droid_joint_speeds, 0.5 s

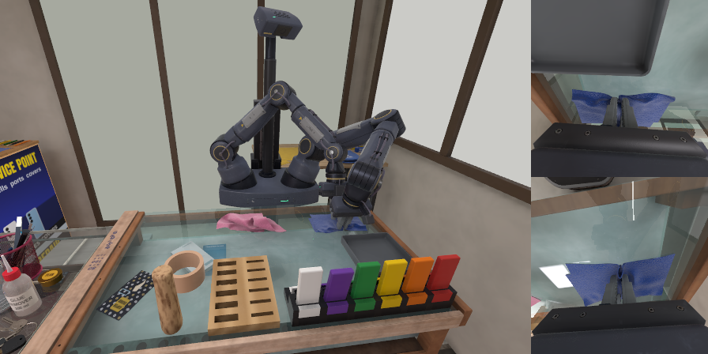R joints -78 66 -35 83 6 43 52, 403 207 937, 35 1 -94, 0 100 0, 8. L joints 28 52 49 85 -48 90 -145, 459 210 937, -34 0 -94, 0 -100 0, 8. Torso joints 532. Base. Camera 1122 -107 1405, -91 8 -40, 8 100 2

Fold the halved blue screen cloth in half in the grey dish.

[-0.02, -0.08, -0.02, -0.03, -0.02, 0.11, -0.01, 0.94, -0.02, -0.08, 0.04, -0.03, 0.06, 0.08, -0.01, 0.94, 0.001, 0.000, 0.000, 0.000]
